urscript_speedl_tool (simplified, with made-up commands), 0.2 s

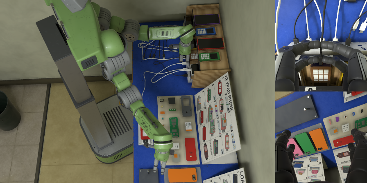R 26 1521 428, 0 100 0, 29 0 96, 126, tips 18 -74 147, 18 74 147, -18 74 147, -18 -74 147. L 176 1624 1072, -1 100 0, 1 0 100, 0, tips 18 6 131, 18 -7 131, -18 -10 130, -18 10 130. Base. Camera 2527, -6 88 46, 100 6 0

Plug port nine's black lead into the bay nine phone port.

right: speedl(in_tool([-0.001, 0.001, 0.000, 0.00, 0.00, 0.00]), a=5)
right: rq_move(0)
right: set_thumb([0.000, 0.000, 0.000])
right: set_index([0.000, 0.000, 0.000])
right: set_middle([0.000, 0.000, 0.000])
right: set_ring([0.000, 0.000, 0.000])
left: speedl(in_tool([-0.001, 0.000, 0.002, 0.00, 0.00, 0.00]), a=5)
left: rq_move(250)
left: set_thumb([0.000, 0.072, 0.023])
left: set_index([0.000, -0.090, 0.038])
left: set_middle([0.000, -0.077, 0.035])
left: set_ring([0.000, 0.077, 0.035])
set_base([0.000, 0.000, 0.00])
